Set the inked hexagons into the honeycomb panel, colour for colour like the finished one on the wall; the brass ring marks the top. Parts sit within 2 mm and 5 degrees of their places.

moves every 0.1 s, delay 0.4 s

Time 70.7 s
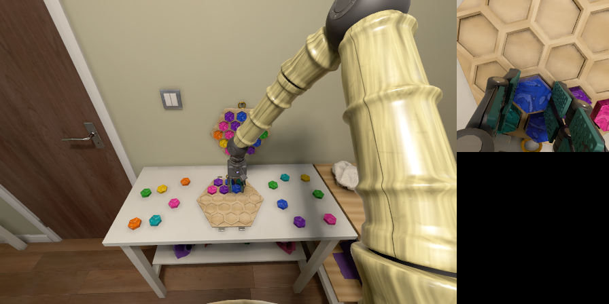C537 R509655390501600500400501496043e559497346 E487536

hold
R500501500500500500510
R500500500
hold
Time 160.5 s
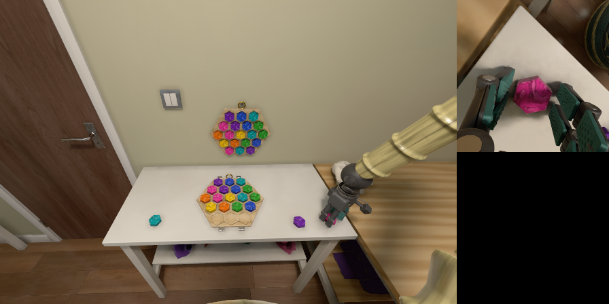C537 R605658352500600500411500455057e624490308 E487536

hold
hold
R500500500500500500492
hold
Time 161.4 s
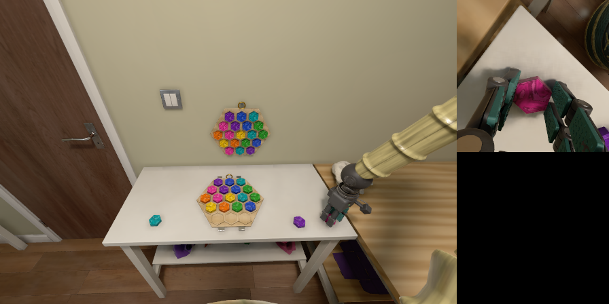C537 R605658352500600500411500455043e624490308 E487536

R494481500500502500500
R484480500500504500500
R473482500500505500500e481485498
R459484500500505500500e471484507
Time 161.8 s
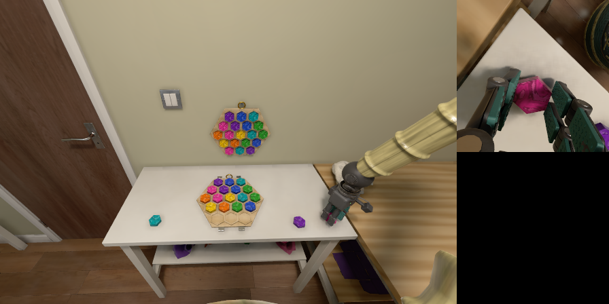C537 R605655352500600500411500455043e624489306 E487536

R451487501500504500500e464485513
R447493501500504500500e459488519
R447498501500505501500
R446500500500505501500
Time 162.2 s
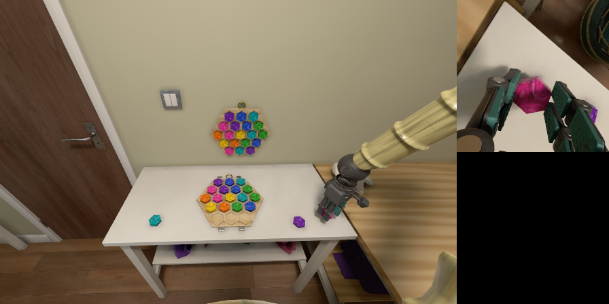C537 R596647352500600500408500461043e620483303 E487536

R447500500500505501500
R446499500500505501500
R446499500500504501500
R448500500500504501500e460499512
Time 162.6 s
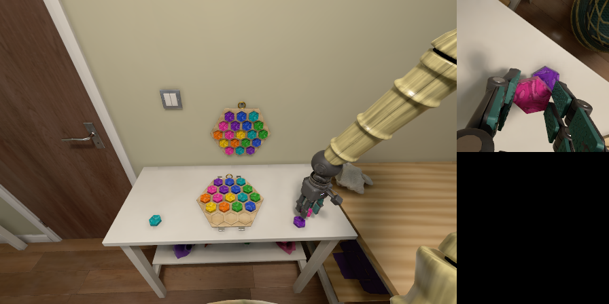C537 R574645352501600500405501467043e601477311 E487536

R448500501500505502500e462500510
R447500501500505502500e461500509
R447499501501505501500e461501507
R446500500500505501500
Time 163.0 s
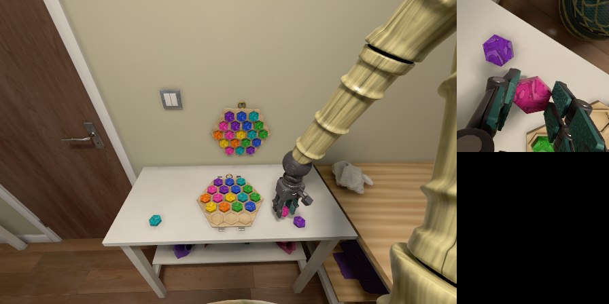C537 R551645352501600500404501474043e578474319 E487536

R446500500500504501500
R447500501500504501500
R447501501500505501500
R449502501500505501500
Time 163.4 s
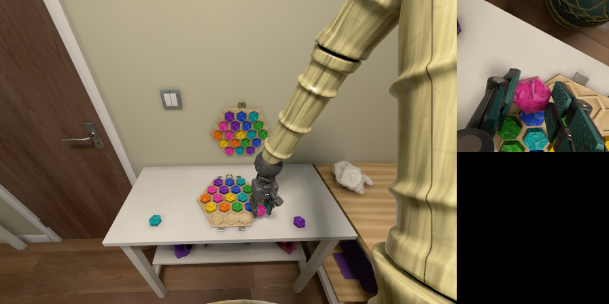C537 R529645352501600500402501481043e559474322 E487536

R453504501500505501500
R461505501500505501500
R469505501500504501500e479507503
R480505500500503501500e487506503
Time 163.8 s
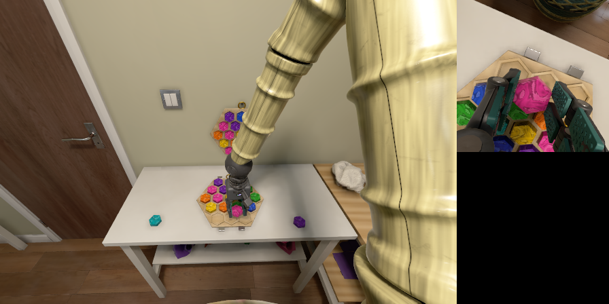C537 R506645352501600500401501488043e541476324 E487536

R489505500501503501500e491505503
R495503500e495503502
Re498501500
hold
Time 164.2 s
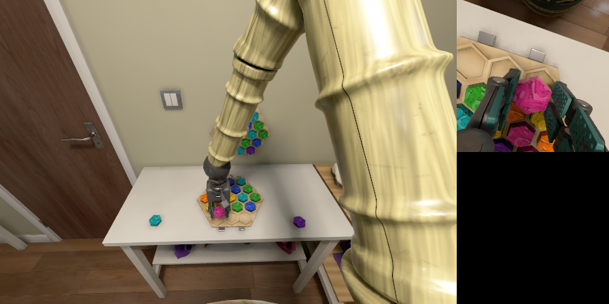C537 R490648353501600500400501495043e528479324 E487536

hold
R501505500
R501510499
R501513499
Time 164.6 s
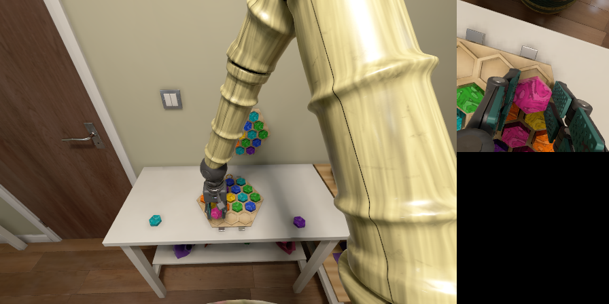C537 R488649353500600500400500497043e525480325 E487536

R501512499
R501510499
R500508500
R500506500
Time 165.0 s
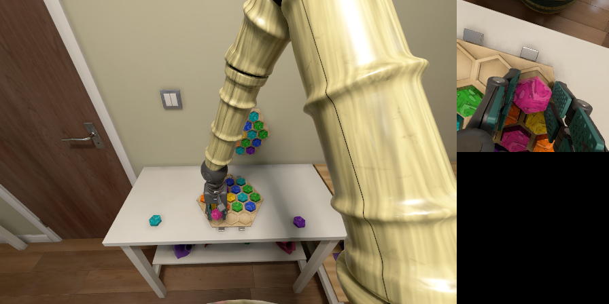C537 R489652352500600500400500497043e523481326 E487536

R500504500
hold
R500502500500500500500
hold
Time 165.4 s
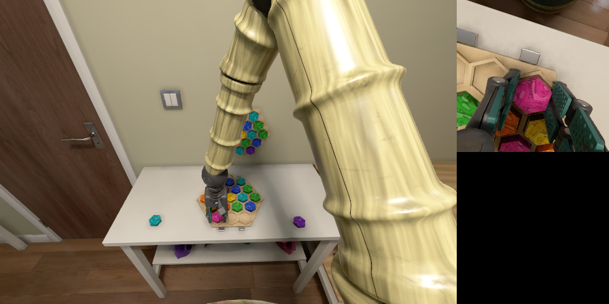C537 R489656352500600500400500497043e520484328 E487536

hold
R500501499500500500510
R500501500500500500503
hold
R500498500
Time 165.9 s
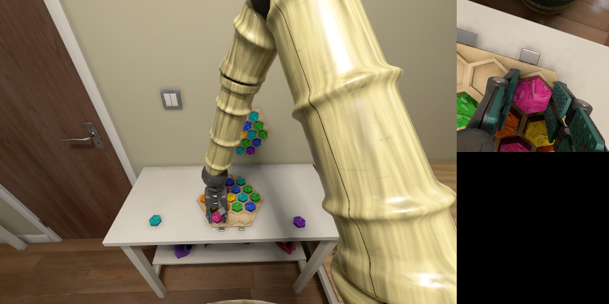C536 R489656352500600500400500497043e520485329 E487536

R500494499
R499489499500499500500
R497485500500497500500
R494482500500495500511
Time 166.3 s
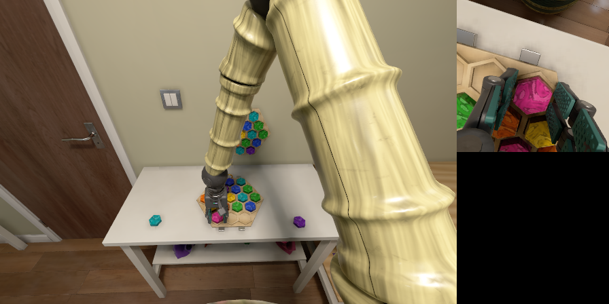C537 R489657352500600500400500497046e519485329 E487536

R483484500500493500500
R471488499500491500500
R458493499500490500500
R448498498500491500500e480509503
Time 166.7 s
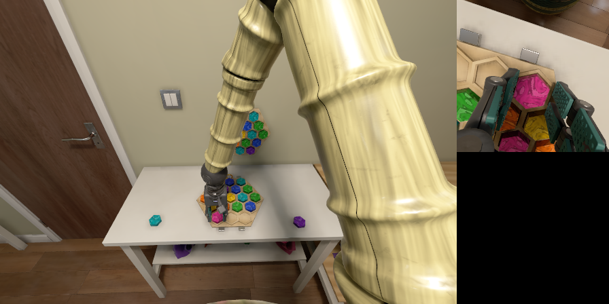C537 R489653352500600500400500495046e522482327 E487536

R444500498500491500500e476513505
R444500499500491500500e474514504
R444501499500491501500e474515503
R444502498500491501500e474516504
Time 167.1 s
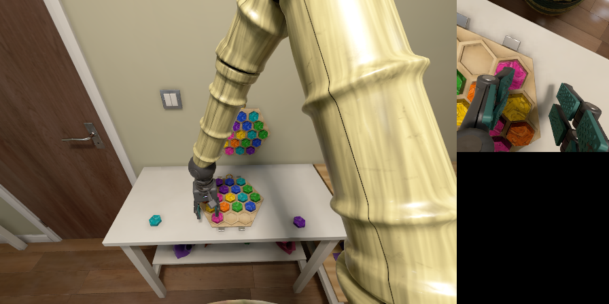C537 R477647352500600500402500482057e520481324 E487536

R446503498500490501500
R451504498500490500500
R459506499500491500500
R468506499500492501500
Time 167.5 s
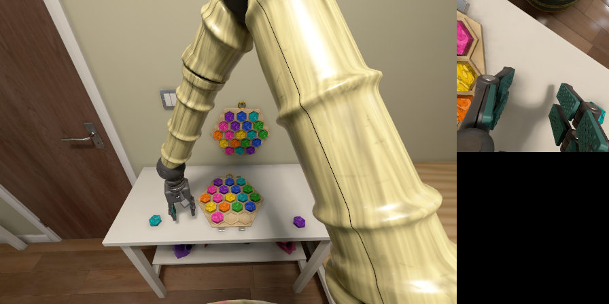C536 R453647351501600500405501469057e509487326 E487536

R480506499500493501500
R489505499500495501500
R494503500500497501500
hold
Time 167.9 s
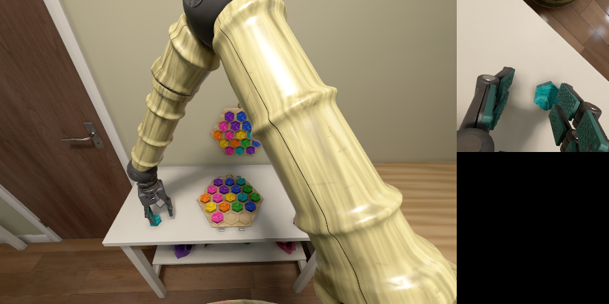C536 R432649351501600500410501456057e498494328 E487536

hold
hold
R501504499500499500500
R501510499
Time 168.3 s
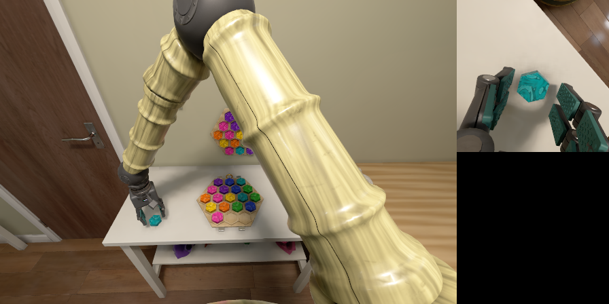C537 R425651350500600500414500449057e495498329 E487536

R500513499500499500500
R500512499
R500509500
R500506500
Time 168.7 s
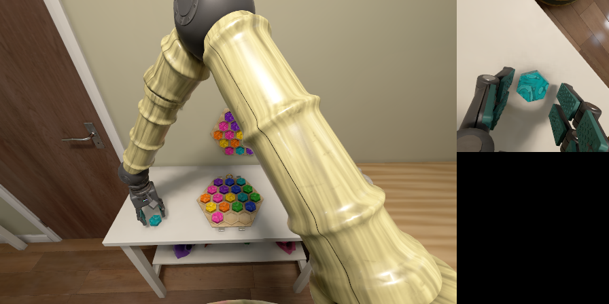C536 R425652350500600500414500448057e495498330 E487536

R500504500
R501503500
hold
R500500500
